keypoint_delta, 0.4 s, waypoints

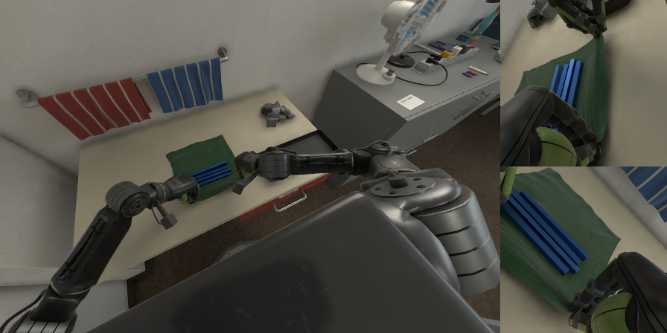R -23 532 301, -4 100 4, -63 -5 77, 0, tips 15 38 125, 23 49 125, 4 50 126, -13 47 121, -28 49 110. L -197 548 222, 2 100 3, -59 4 -81, 0, tips 16 -42 122, 21 -53 125, 5 -48 123, -13 -48 122, -28 -49 109. Base. Head -26 57. Camera 1348, 0 84 54, 100 0 0

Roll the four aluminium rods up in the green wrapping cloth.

R500500500t503524489i496486494m500493496r500500500l500500500 L498486492499500500501500508t502485494i499512495m500502499r500500500l500500500 B499500500
